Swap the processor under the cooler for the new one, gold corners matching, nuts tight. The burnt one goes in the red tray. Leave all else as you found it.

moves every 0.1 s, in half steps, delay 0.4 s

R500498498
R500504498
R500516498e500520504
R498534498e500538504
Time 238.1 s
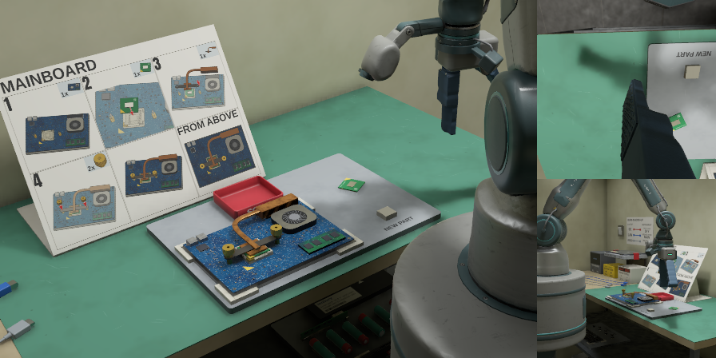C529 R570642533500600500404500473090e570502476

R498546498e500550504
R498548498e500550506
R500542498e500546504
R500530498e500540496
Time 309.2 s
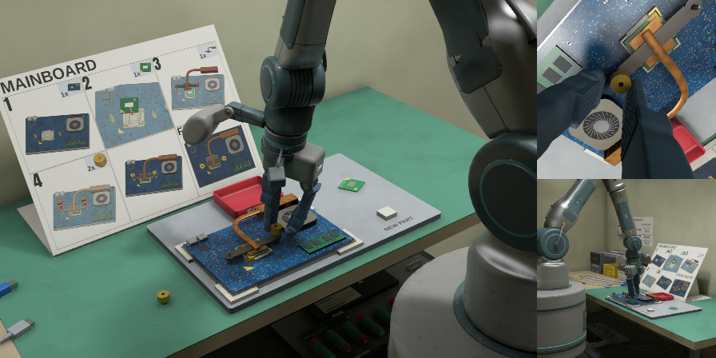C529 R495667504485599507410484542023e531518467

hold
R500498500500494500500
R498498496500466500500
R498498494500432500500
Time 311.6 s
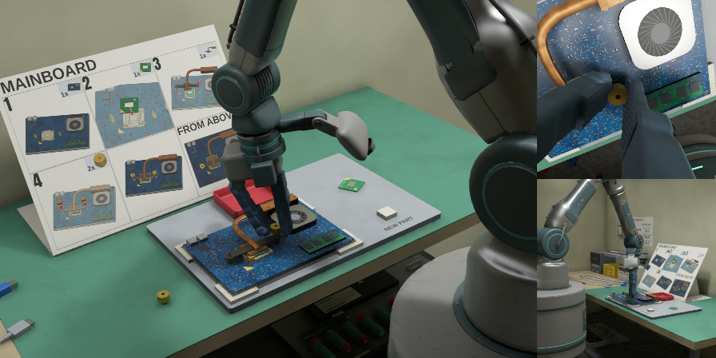C529 R499667501516599500599484504016e523522466

R500492500
R502492500
hold
hold
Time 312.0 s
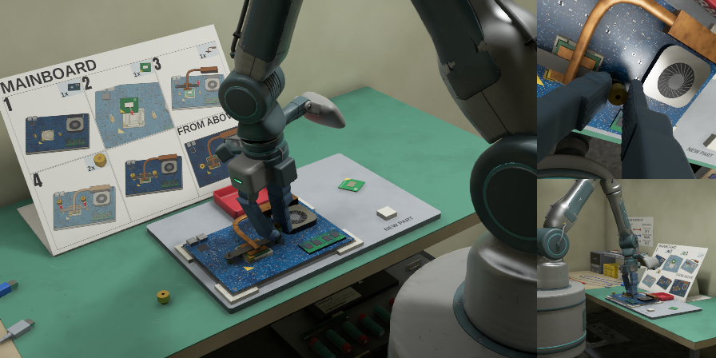C529 R498667502511599512564484575016e524520463

R502494500
R502490498
R502482498
R500476496500504500500
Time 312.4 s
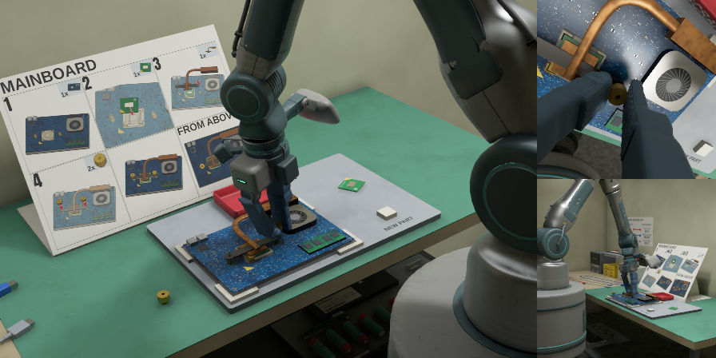C529 R498666503510599513562484577016e525519462

R488476493500520500500
R473480489500540500500
R453488480498568500500
R435494473498590502500
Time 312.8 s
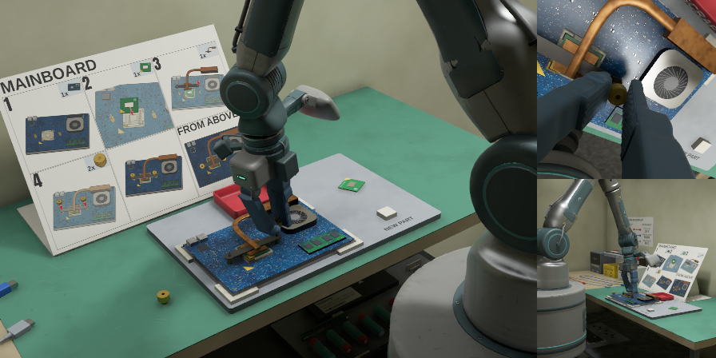C529 R498664503510599513562484576016e525518462

R427498470498604502500
R423498468498608500500
R421496468498610500500
R421496468498610502500
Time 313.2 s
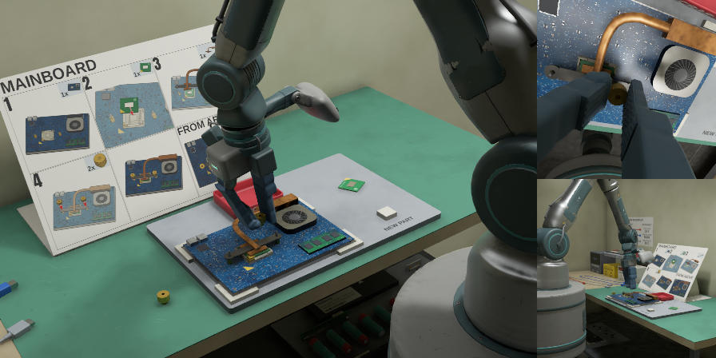C529 R491661500514599508586484549016e524518459

R421498468498610504500
R421498468498610502500
R419498468498610502500
R419498470500610502500
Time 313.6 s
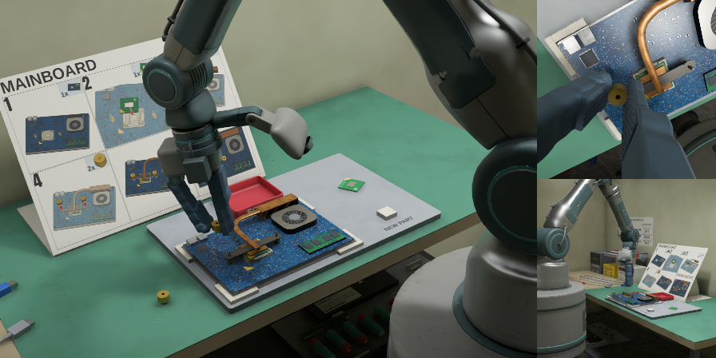C529 R475661494517599497595483475016e515524460

R427504474500600504500
R437512479500586504500
R457530486498558504500
R476544491500534502500
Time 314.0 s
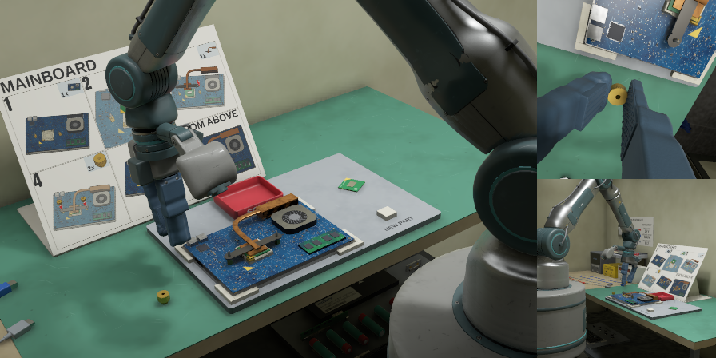C529 R458661488509599487550484415016e508529460

R492554498500514502500
R500552500
R502540500
R502526500
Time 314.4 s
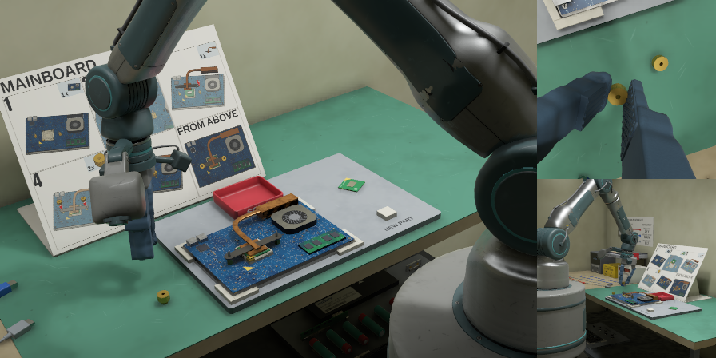C529 R446666484501599484500484401016e504533459

R502514498
hold
R502500500
hold
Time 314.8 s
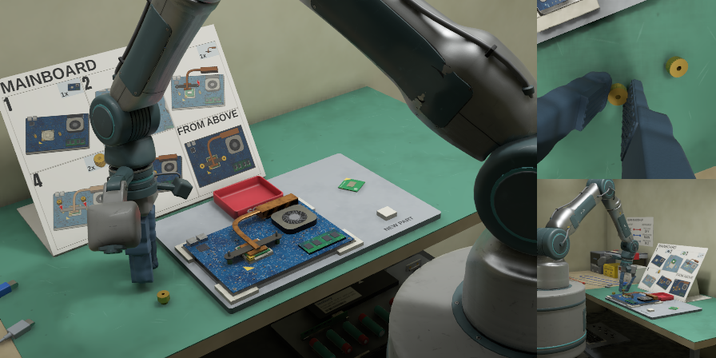C529 R445676484500599484496484401016e499539462

hold
hold
R502498498500502500511
hold
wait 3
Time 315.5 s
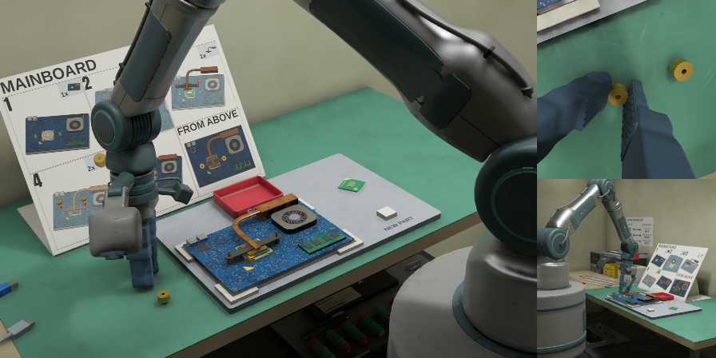C529 R445677484500599484496484401016e498541462

R502496494
hold
hold
R502496498
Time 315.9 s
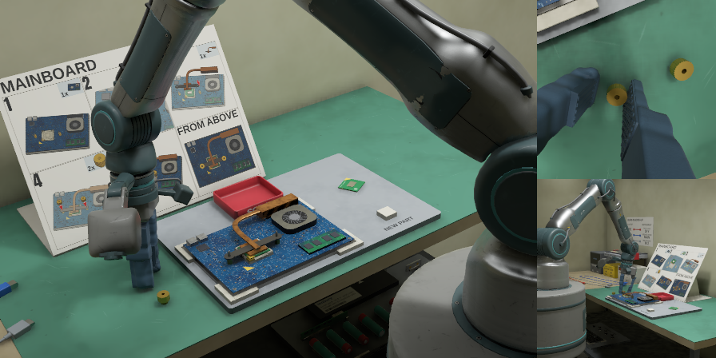C529 R445677484500599484495484401028e498541462

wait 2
R502488498
R502476500
R502460500
R504448500
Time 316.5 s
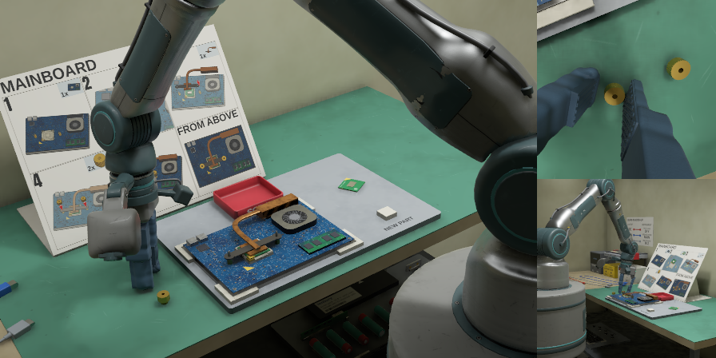C529 R445677483500599484495484401028e498540462

R504440498
R508440502500506500500
R517450513502526500500
R531462528504550500500
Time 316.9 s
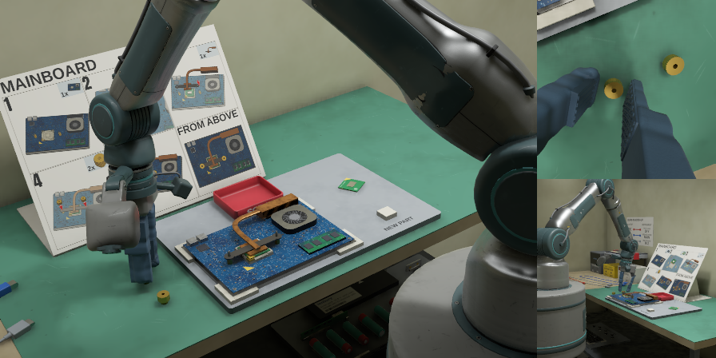C529 R445673484500599484495484401028e500538461

R548478544504578498500
R561490557504598496500
R569496563504610496500
R571496564506614494500
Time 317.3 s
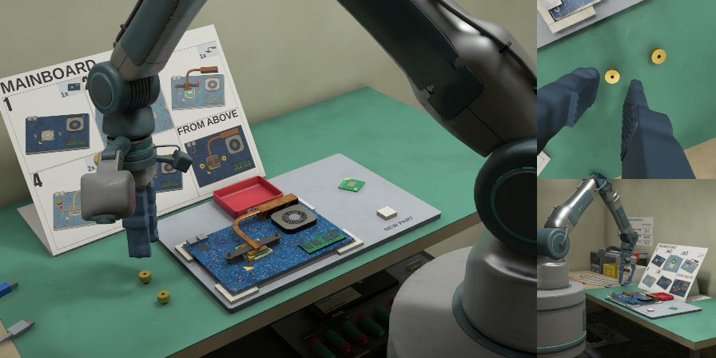C529 R447662485498599485488485402028e506531459

R573496564504614492500
R573498564502614492503
R573498564502614492500
R573498564502614492500
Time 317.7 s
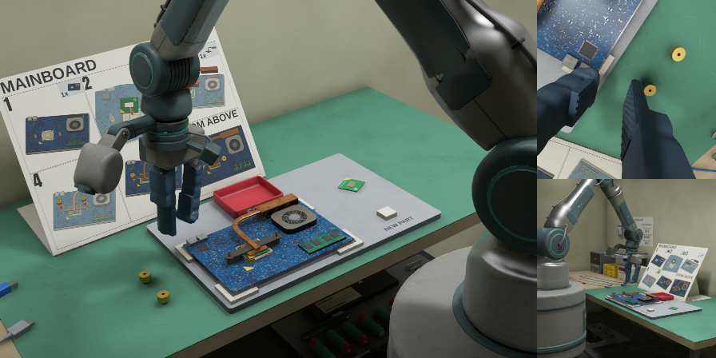C529 R456660494493599490438488422028e514525462

R571498562500612492500
R571500560498608492500
R560508551498592494500
R546516538498572496500
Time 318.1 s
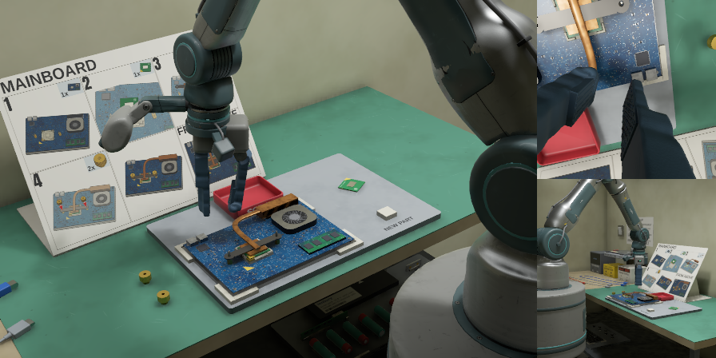C529 R473660508494600499400494502031e521523466

R529520521500542496500
R514518509500518498500
R506510502
hold
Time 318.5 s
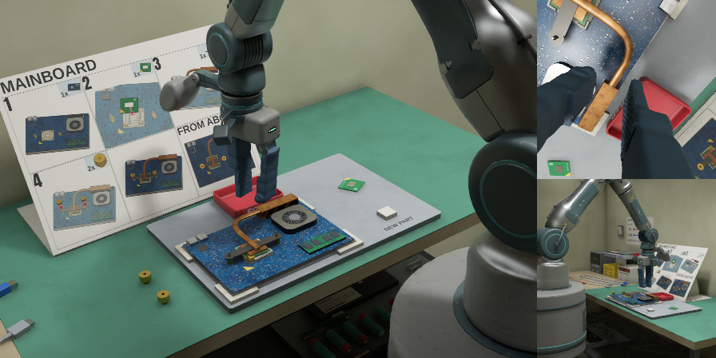C529 R486660520498600500429498570031e527523472

R502498498
hold
hold
R502498498500502500500
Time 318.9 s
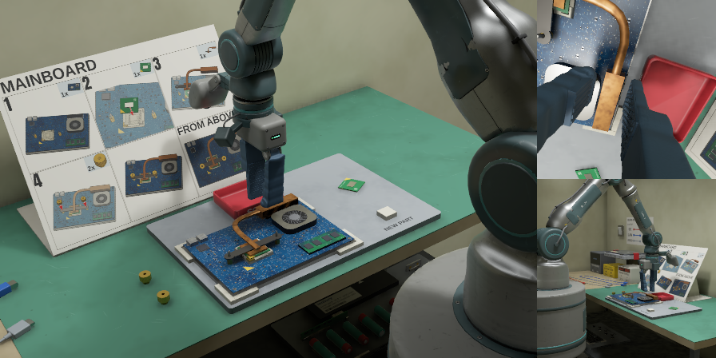C529 R490664524499600500444500583031e527526475

R504500498
R504504498502500500500
R504510498504500502496
R504516498504500502500
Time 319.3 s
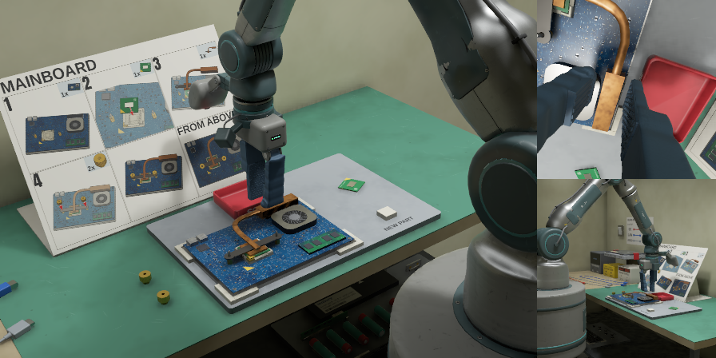C529 R490664523500600500444500583031e527526475

R504520498502500502495
R504518498
R504514496
R504508496
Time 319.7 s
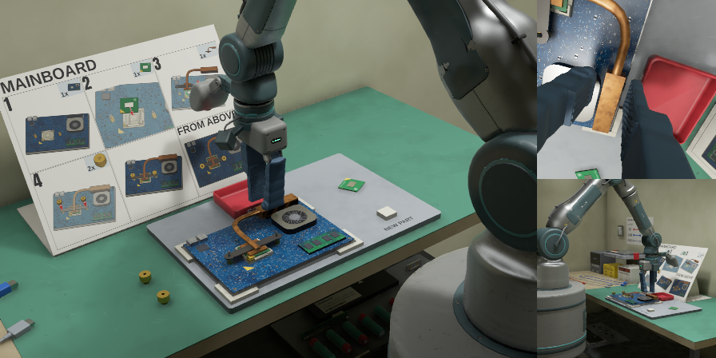C529 R490665523500600501444499583031e526526475

R502504496502500500497
R502502498
R502500498500500500495
hold
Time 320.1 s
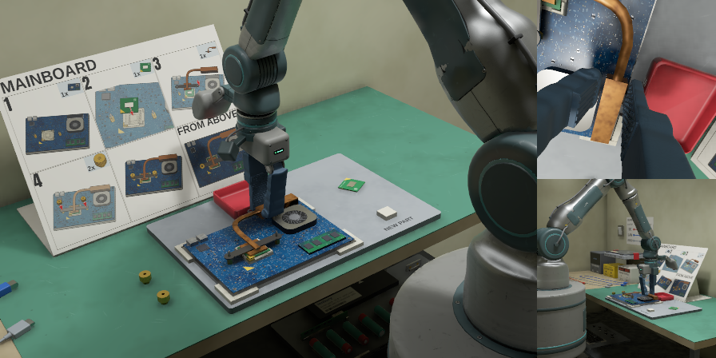C529 R490670523498600502444498583026e525528477

R502500498
hold
hold
hold
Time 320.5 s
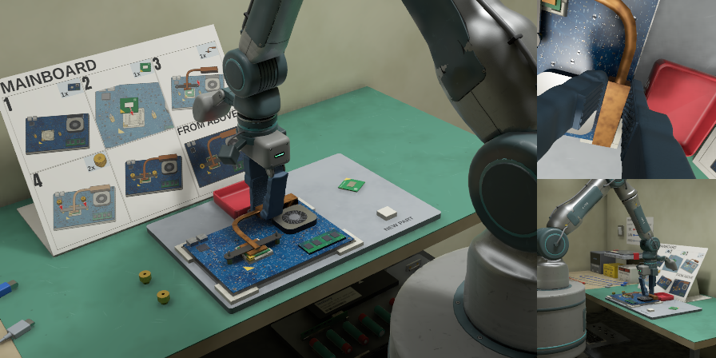C529 R490671523499600503444497583020e525528477

R502500498500500500490
hold
hold
hold
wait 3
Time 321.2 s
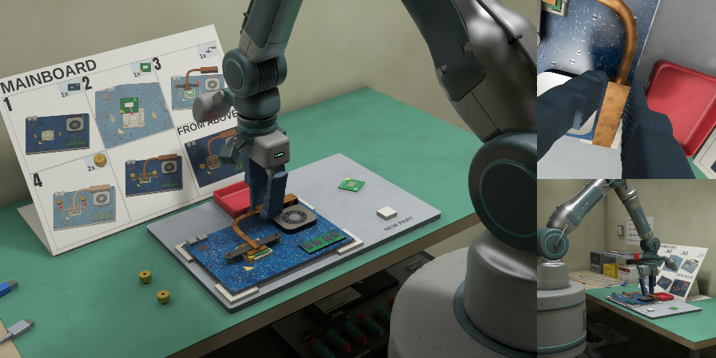C529 R490671523499600502444497583019e525528477

hold
R502496498
R502494498
R502488498
R502482498
R502480498
R502482498
R502488500
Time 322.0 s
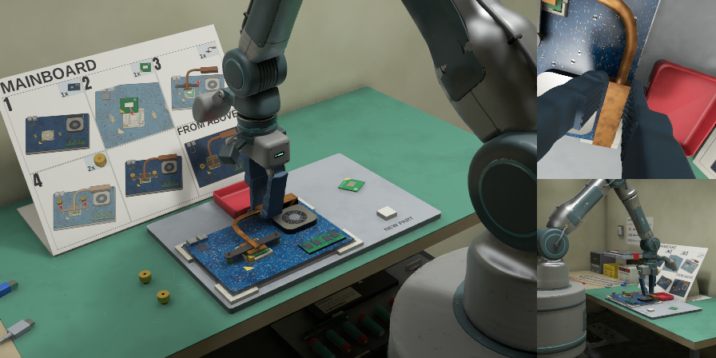C529 R491670523499600502444497583019e525528477

R502492500
hold
hold
R502494498
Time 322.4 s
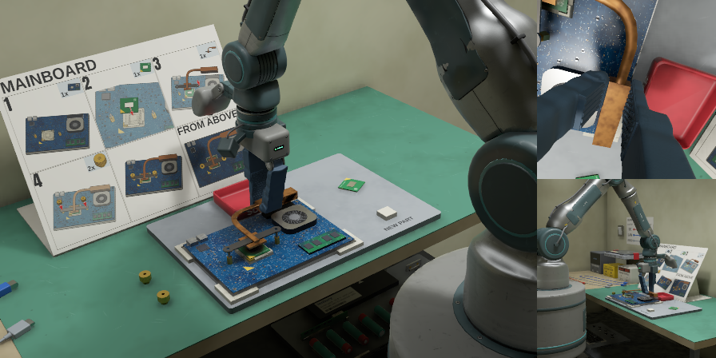C529 R490667523499600502444497583019e526526475

R504488500
R514484507
R529482517500498502500
R554486537500494502500
R577490554502490500500
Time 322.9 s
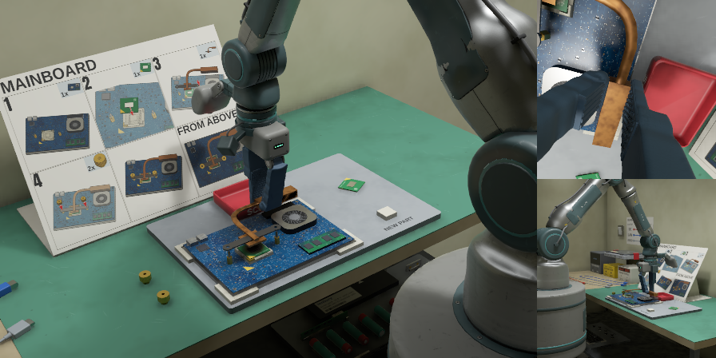C529 R490667523499600502444497583019e526526475

R593494567502488500500
R601496573502488500500
R602496575502488500500
R602496575504488500500
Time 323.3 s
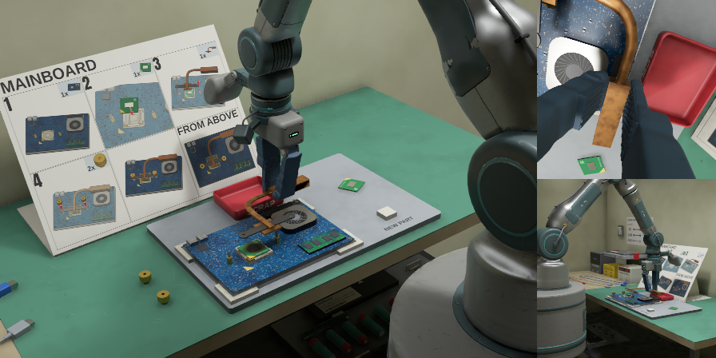C529 R496664527498600502443497582019e531524476

R603496573504486500500
R604498573504486498500
R603498573502488498500
R602496575502488500500
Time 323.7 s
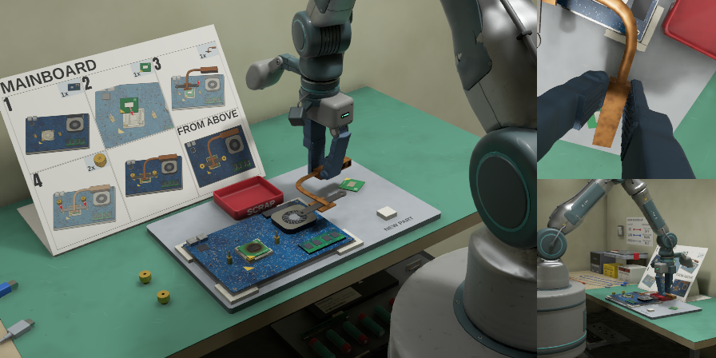C529 R518664543497600503435496576019e542525483

R602496575504488500500
R601498573504488500500
R597500569502488500500
R589504566502488500500
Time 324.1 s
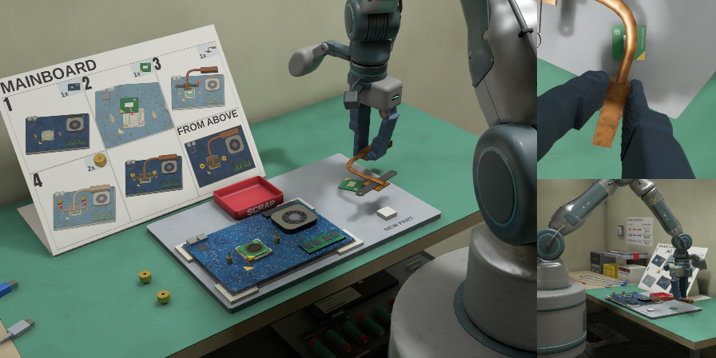C529 R539664558496600504428494569019e553529491

R570518552502490500500
R546534532
R521546513502498498500
R506546504
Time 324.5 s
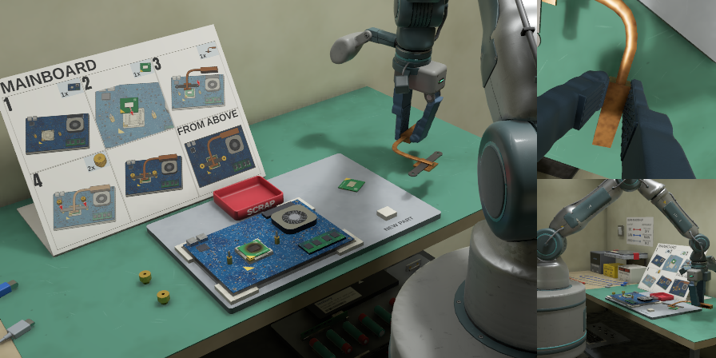C529 R560664573495600505422493562019e565535498

R498536500
R498526498
R498514498
R498506496
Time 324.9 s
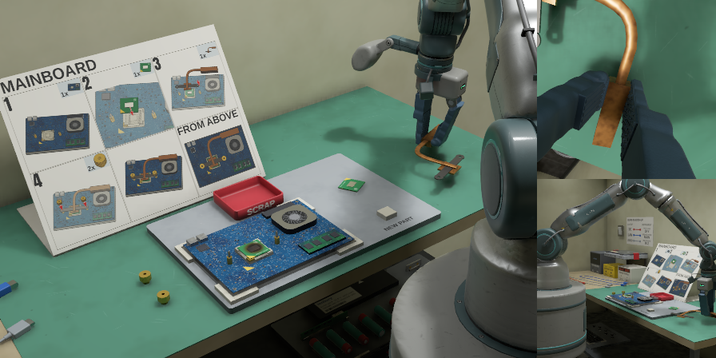C529 R569672579494600505420493559019e571543504

hold
hold
hold
hold
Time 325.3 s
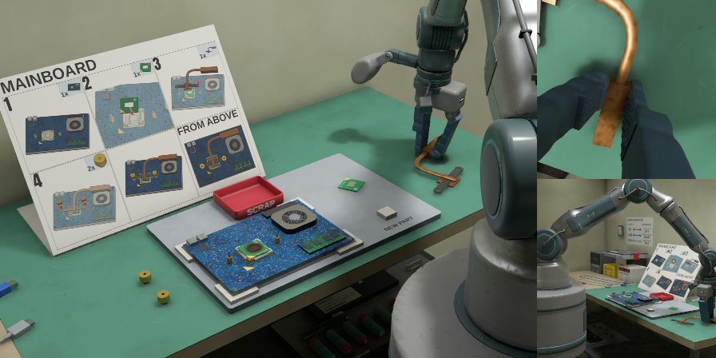C529 R568678579495600505420492559019e571547506

hold
R496496498
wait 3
R498498496500500500510
hold
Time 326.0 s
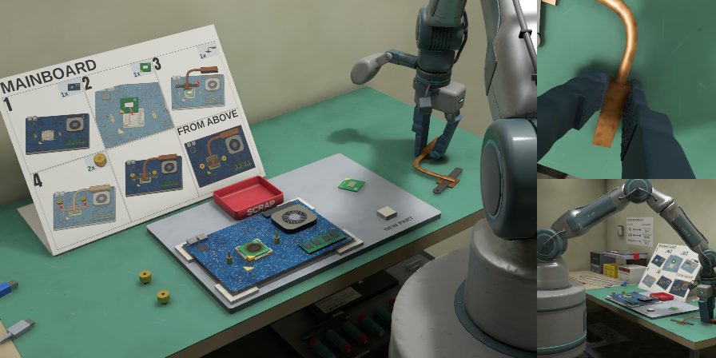C529 R568678579495600505420492559019e571547506

hold
R500496498
hold
R498496500
R496496500
hold
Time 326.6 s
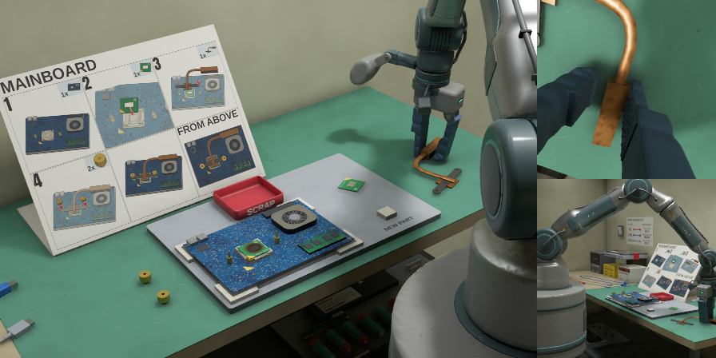C529 R568678579495600505420493559029e570547506

R498496498
hold
hold
R498490498
R498480498
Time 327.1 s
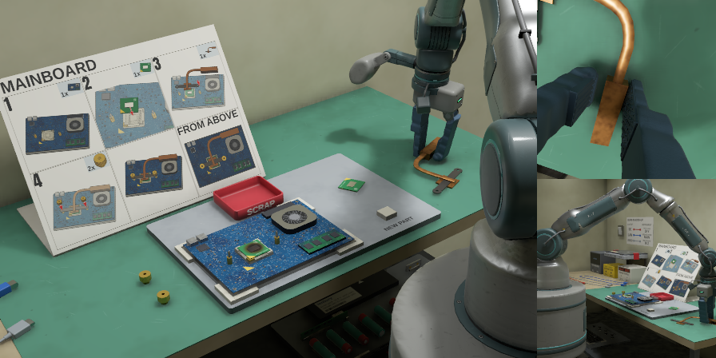C529 R568677579495600505420493559029e570547506

R500464498
R500450498
R498440498
R494440494
R485448483502502500500
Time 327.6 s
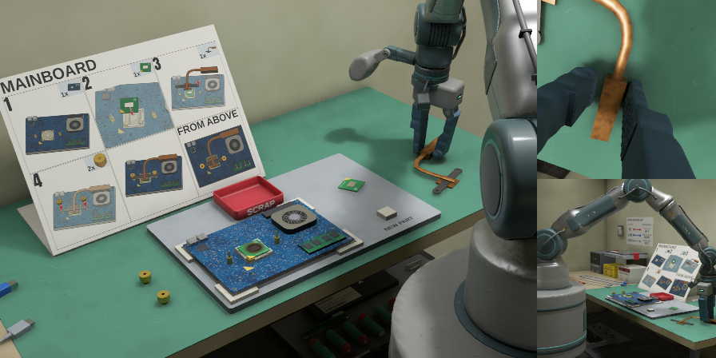C529 R567675579495600505420493559029e570546506

R470460466502504500503
R447474445504506498500
R427486428504508498503
R416494416506510498500
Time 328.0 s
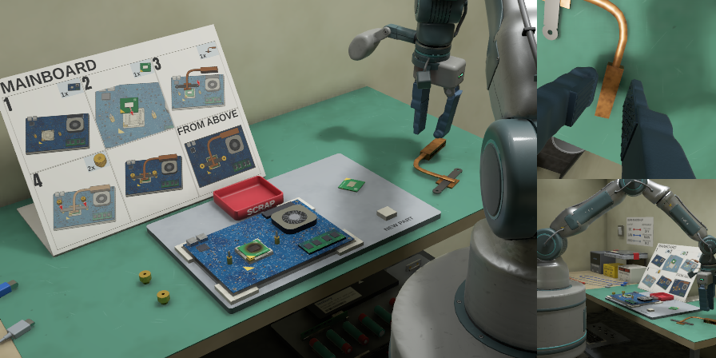C529 R567664579495600506420492559029e570540502

R412496414506512498500
R412496412506512496500
R412498412504512496504
R412498410504510498500
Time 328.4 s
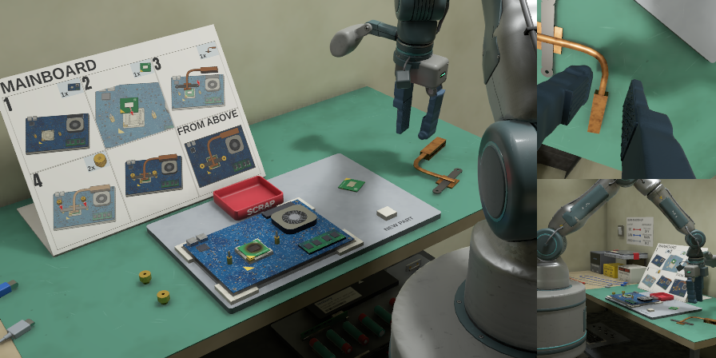C529 R555660568496599509423491563034e565530494

R412498412504510498500
R412498412504512498500
R412498412504512498504
R414498412506512498500
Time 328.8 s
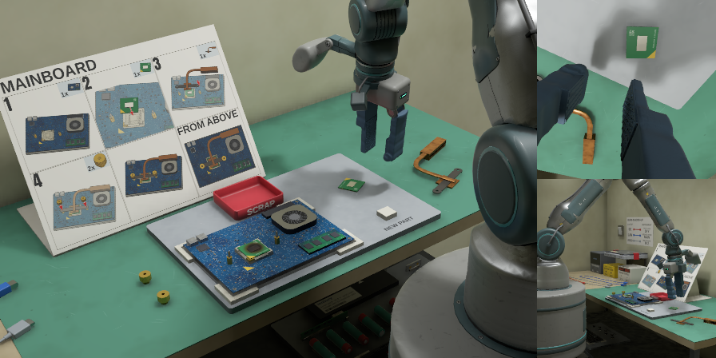C529 R539659552499599514428490568038e554522484

R414498410506512496500
R414498410504512496500
R414498412504512498503
R416500412504512498500
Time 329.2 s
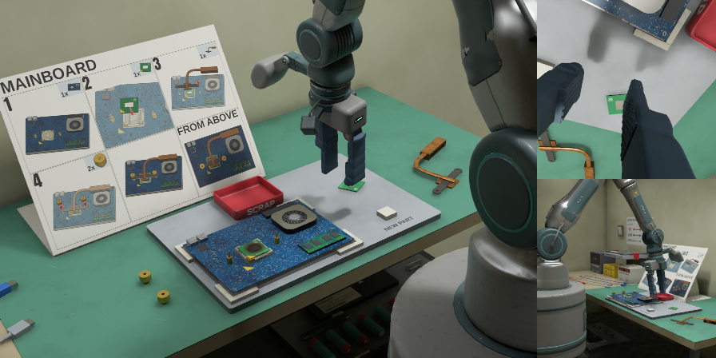C529 R519659533502598518434488574042e543518474

R418502414504512498500
R430508426502510498500
R447514443502508498500
R470518466
